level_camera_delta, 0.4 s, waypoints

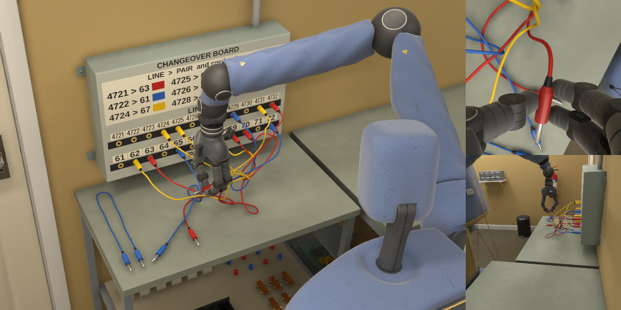R -30 1155 1402, -3 100 -2, 68 0 -73, 8, tips 0 -15 176, 15 17 178, -15 15 177. Base. Camera 1312, 2 60 80, 100 -3 0

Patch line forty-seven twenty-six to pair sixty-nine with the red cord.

R511465529500560499492t500520491i500483493m500485494 B500500499
